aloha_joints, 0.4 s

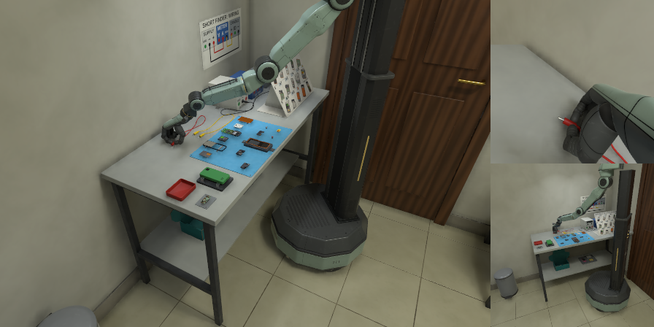R joints 3 38 36 -14 -39 37, 812 -44 798, 6 13 -99, 88 -48 0, 0, tips 22 42 128, 25 66 130, 8 53 85, -13 49 75. Torso joints 729. Base. Camera 706 1368 1668, -14 -80 -59, -98 18 -1
[0.052, 0.669, 0.633, -0.251, -0.679, 0.641, 0.00, 0.022, 0.042, 0.128, 0.025, 0.066, 0.130, 0.008, 0.053, 0.085, -0.013, 0.049, 0.075, 0.729, 0.000, 0.000, 0.000]

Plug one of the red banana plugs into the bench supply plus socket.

[0.052, 0.669, 0.637, -0.250, -0.682, 0.640, 0.00, 0.023, 0.052, 0.124, 0.026, 0.056, 0.126, 0.008, 0.053, 0.079, -0.013, 0.049, 0.071, 0.766, 0.000, 0.000, 0.000]
